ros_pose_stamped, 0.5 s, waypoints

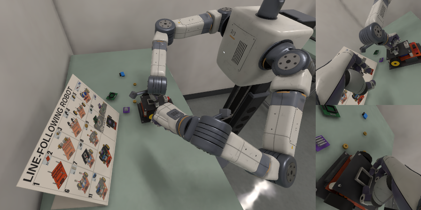R 494 4 72, -21 2 -98, 2 -100 -2, 18, tips 17 23 107, 17 68 108, 6 45 63, -10 43 56, -22 42 50. L 527 247 219, 13 -31 -94, -36 87 -34, 11, tips 15 -29 124, 15 -66 126, 6 -43 74, -10 -40 65, -21 -39 59. Base. Camera 646 549 657, -20 -65 -73, -97 25 4
right_pose: {position: {x: 0.4935, y: 0.0037, z: 0.0718}, orientation: {x: -0.994, y: -0.012, z: 0.104, w: 0.010}}
right_gripper: {position: 0.0184}
right_thumb: {thumb_x: 0.0168, thumb_y: 0.0232, thumb_z: 0.1071}
right_index: {index_x: 0.0173, index_y: 0.0683, index_z: 0.1081}
right_middle: {middle_x: 0.0063, middle_y: 0.0449, middle_z: 0.0626}
right_ring: {ring_x: -0.0103, ring_y: 0.0431, ring_z: 0.0556}
right_little: {little_x: -0.0219, little_y: 0.0417, little_z: 0.0504}
left_pose: {position: {x: 0.5269, y: 0.2469, z: 0.2190}, orientation: {x: -0.190, y: 0.966, z: -0.169, w: 0.036}}
left_gripper: {position: 0.0106}
left_thumb: {thumb_x: 0.0151, thumb_y: -0.0290, thumb_z: 0.1242}
left_index: {index_x: 0.0150, index_y: -0.0661, index_z: 0.1262}
left_middle: {middle_x: 0.0064, middle_y: -0.0432, middle_z: 0.0745}
left_ring: {ring_x: -0.0096, ring_y: -0.0403, ring_z: 0.0655}
left_little: {little_x: -0.0215, little_y: -0.0389, little_z: 0.0593}
base: {forward: 0.0000, left: 0.0000, turn_left: 0.000}

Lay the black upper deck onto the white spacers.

right_pose: {position: {x: 0.4935, y: 0.0037, z: 0.0678}, orientation: {x: -0.995, y: -0.012, z: 0.103, w: 0.010}}
right_gripper: {position: 0.0037}
right_thumb: {thumb_x: 0.0170, thumb_y: 0.0296, thumb_z: 0.1046}
right_index: {index_x: 0.0191, index_y: 0.0594, index_z: 0.1043}
right_middle: {middle_x: 0.0063, middle_y: 0.0450, middle_z: 0.0625}
right_ring: {ring_x: -0.0104, ring_y: 0.0434, ring_z: 0.0552}
right_little: {little_x: -0.0214, little_y: 0.0413, little_z: 0.0514}
left_pose: {position: {x: 0.5280, y: 0.2465, z: 0.2187}, orientation: {x: -0.193, y: 0.966, z: -0.167, w: 0.033}}
left_gripper: {position: 0.0299}
left_thumb: {thumb_x: 0.0151, thumb_y: -0.0130, thumb_z: 0.1262}
left_index: {index_x: 0.0160, index_y: -0.0851, index_z: 0.1282}
left_middle: {middle_x: 0.0054, middle_y: -0.0482, middle_z: 0.0955}
left_ring: {ring_x: -0.0097, ring_y: -0.0404, ring_z: 0.0657}
left_little: {little_x: -0.0211, little_y: -0.0397, little_z: 0.0587}
